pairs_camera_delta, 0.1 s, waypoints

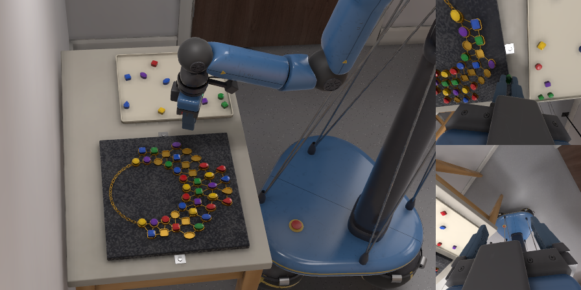R -28 -450 1935, -9 61 78, 44 -69 58, 94. L -68 -56 1721, -9 61 79, 18 -77 61, 12. Base. Camera 1387, 9 -61 -79

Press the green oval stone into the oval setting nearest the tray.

R: position x=+0 y=+0 z=-1 | L: position x=+1 y=+46 z=-26 rotation rx=+1.2 ry=-11.5 rz=-14.8 grip=-12 | base forward=+0 left=+0 turn_left=+0.0
